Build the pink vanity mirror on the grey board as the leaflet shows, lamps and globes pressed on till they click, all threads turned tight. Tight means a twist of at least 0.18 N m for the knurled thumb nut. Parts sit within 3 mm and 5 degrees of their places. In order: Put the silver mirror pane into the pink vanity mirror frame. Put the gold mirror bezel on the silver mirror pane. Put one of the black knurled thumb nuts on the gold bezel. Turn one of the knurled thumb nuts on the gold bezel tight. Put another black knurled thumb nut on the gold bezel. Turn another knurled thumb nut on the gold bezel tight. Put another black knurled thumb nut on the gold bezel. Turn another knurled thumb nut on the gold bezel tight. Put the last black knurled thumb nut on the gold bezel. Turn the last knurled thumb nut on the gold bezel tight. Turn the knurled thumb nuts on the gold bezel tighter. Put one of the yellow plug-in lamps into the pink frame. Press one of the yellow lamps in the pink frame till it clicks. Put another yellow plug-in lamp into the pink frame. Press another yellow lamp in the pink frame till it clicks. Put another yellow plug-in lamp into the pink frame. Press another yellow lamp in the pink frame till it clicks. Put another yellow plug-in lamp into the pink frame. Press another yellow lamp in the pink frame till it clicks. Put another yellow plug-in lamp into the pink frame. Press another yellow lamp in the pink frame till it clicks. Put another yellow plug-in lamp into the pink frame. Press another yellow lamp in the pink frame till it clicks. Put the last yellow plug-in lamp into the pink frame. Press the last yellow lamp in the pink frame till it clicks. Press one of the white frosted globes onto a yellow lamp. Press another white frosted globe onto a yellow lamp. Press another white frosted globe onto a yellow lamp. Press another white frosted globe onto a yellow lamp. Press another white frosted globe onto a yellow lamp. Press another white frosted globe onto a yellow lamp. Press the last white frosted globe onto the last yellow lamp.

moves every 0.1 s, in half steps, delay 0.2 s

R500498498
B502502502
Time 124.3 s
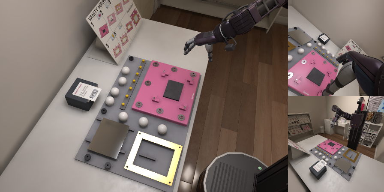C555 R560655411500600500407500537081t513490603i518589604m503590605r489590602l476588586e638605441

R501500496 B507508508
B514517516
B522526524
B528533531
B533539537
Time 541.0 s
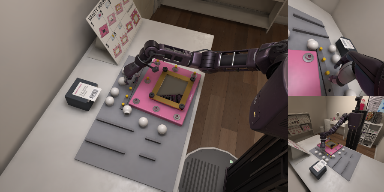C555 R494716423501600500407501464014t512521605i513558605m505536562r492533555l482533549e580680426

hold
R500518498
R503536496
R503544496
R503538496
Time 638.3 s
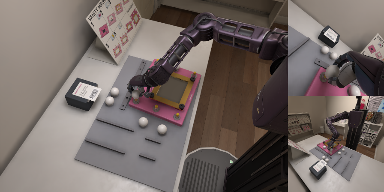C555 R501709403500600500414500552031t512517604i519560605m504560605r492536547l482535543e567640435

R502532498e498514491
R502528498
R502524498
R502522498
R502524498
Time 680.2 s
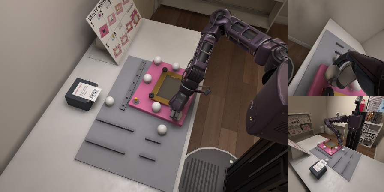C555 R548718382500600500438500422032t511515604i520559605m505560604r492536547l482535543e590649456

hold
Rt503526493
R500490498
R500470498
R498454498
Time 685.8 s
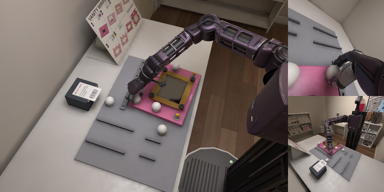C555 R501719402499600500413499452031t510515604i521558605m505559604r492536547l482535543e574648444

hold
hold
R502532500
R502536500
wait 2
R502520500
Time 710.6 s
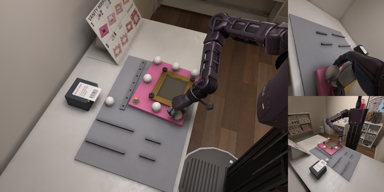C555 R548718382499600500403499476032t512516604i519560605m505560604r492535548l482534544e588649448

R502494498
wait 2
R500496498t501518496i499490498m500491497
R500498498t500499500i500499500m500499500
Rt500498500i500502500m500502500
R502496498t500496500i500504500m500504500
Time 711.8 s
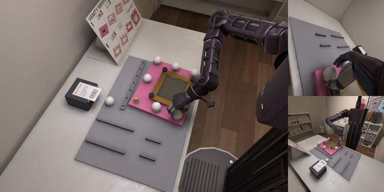C555 R548713382500600500403500476051t513507604i520570605m506571605r492535549l482534545e587646449

R398464524500514500500i500499500l501499502e466458488
R398466526500516500500r500500502
R400468524500514500500l500500501
R400468524500514500500
R400468524500514502500e463472471
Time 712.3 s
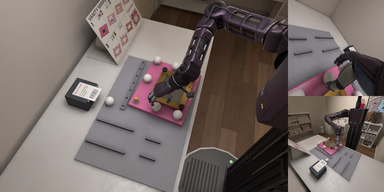C555 R527703388500600501401500486055t513506604i520573605m506573605r492533554l483532548e579635447

R398466524500514502500l500501501
R400468524502514502500
R400468524502516502500
R402468524500516502500
R402468524500514500500
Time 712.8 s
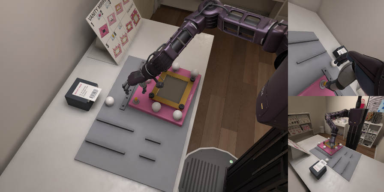C555 R497694395501600500400501500054t513506604i520572605m506573605r492533555l482533550e569628438

R406470523502514500500
R423476518502512502500
R445484512502508502500
R472492507
hold
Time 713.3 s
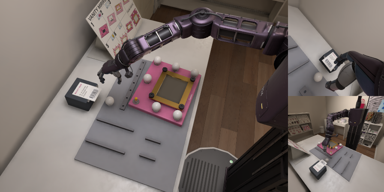C555 R473686402501600499401501513054t513506604i520572605m506573605r492533555l482533550e558628422

hold
hold
hold
hold
R502506498e498500500
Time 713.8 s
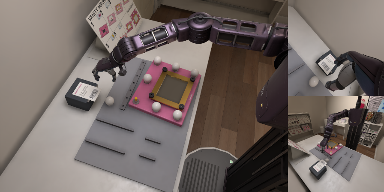C555 R469685403500600500401500515054t513506604i520572605m506573605r492533555l482533550e556628418

R502520498e500514500
R501534496e498534498
R501548496e499548496
R500552498e499550496
R502548498e500546500
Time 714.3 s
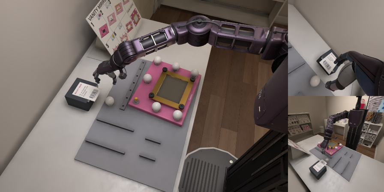C555 R469690403500600500401500515054t513506604i520572605m506573605r492533555l482533550e556632417

R502544498e500546500
R502542498e500544500
R501542496e500544498
R501542496e500546498
R500536498e500540500
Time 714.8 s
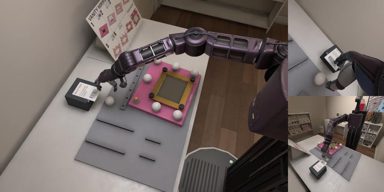C555 R469703403500600500401500515054t513506604i520572605m506573605r492533555l482533550e556644417

R502536498e500538502
R502532498e500538502
R502520498e500526502
hold
hold
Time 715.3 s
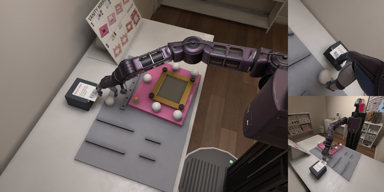C555 R469714403500600500401500515054t513506604i520572605m506573605r492533555l482533550e556655417

hold
hold
hold
R501520496
R501540496
R503552496
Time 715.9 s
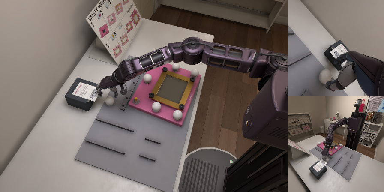C555 R469714403500600500401500515054t513506604i520572605m506573605r492533555l482533550e556656418

R502564498t500506500i500495500m500496501
R500564500m500496502
R500562500i500495500
Rt500505500i500495500
R486510501500500498500t500498500i500501500m501501503
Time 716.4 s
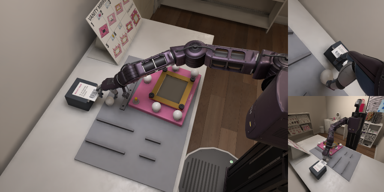C555 R469716403493600502401493515047t513510604i520569605m505569603r492533555l482533550e556659416

R487510502
Rm501506503
Ri500504500m501514504
Ri500504500m501515504
Ri500503500m501516503
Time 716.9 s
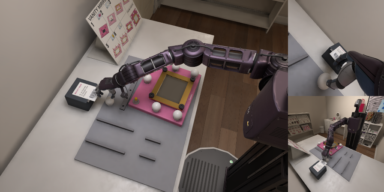C555 R466716403490599503402489515040t513510604i520566605m505559603r492533555l482533550e556659417

R500514500m501517502
R500512498m501518502
R500510498m501518502
Ri500499500m500518501
R500508500m500518501
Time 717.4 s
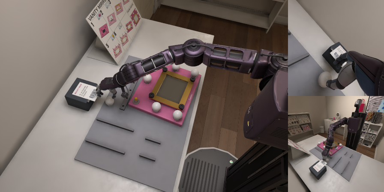C555 R467716403491600502402491515045t513509604i520570605m505564605r492533555l482533550e556658418

R500506500m500518500
R500506500m501518500
R500504500
R500504500
R498504500500498500500t500501500i500499500
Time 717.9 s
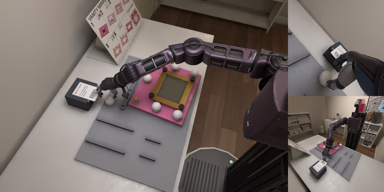C555 R468716403492600502401492515047t513509604i520569605m505568606r492533555l482533550e557658419

R500504498503494505500m500513499
R505504497506490509500
R509504496510488514500m500511499
R511504494512486514500m500508500
R511502494510488512500m500504500
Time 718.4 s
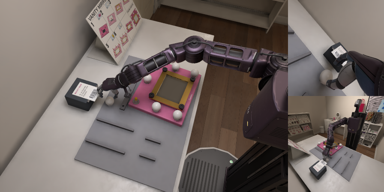C555 R469716403488599504401488511049t513510604i520569605m505574606r492533555l482533550e558658422

R509500494505492507500m500499500
R507500495m500491500
Rm500489500
Rm500491500
hold
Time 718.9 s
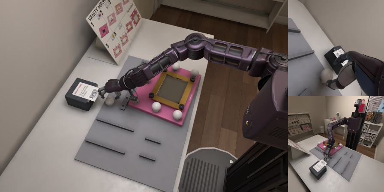C555 R471716402479597509402479502051t513510604i520569605m505578605r492533555l482533550e561658427

hold
hold
R502498498
hold
R502498498
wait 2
R498506498502500502500t500497500i500503500m500503500
